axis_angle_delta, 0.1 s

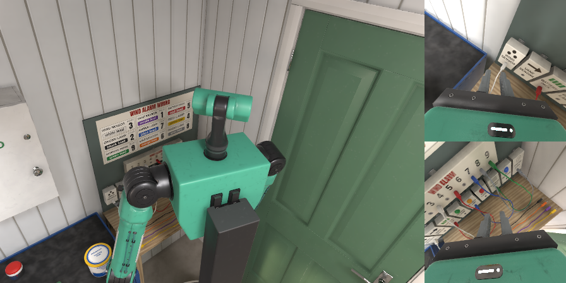R 522 -45 303, 65 -5 -76, -19 -98 -9, 22. L 475 323 183, 57 52 -64, 72 -69 8, 22. Base. Camera -586 339 1342, 72 -36 -59, -39 -92 9

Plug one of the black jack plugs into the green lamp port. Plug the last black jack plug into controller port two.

right position: 1.1 -4.6 -1.8; rotation: -0.13 0.06 -0.99 8.1
left position: -1.9 -1.0 -1.1; rotation: -0.09 -0.21 0.97 9.8
base: 0.0 0.0 0.0
